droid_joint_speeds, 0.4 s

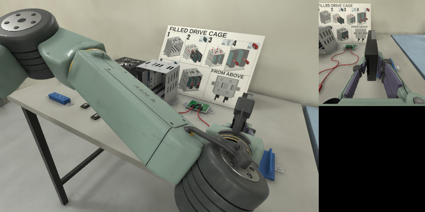R joints 17 111 101 104 139 96 -109, 633 -519 123, 91 -24 -34, -25 -97 0, 25. Torso joints 570. Base. Camera 282 -429 368, 83 21 -51, 27 -96 4

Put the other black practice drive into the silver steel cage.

[-0.72, 0.13, -0.18, 0.67, 0.01, -0.07, -0.07, 1.00, -0.002, 0.000, 0.000, 0.000]
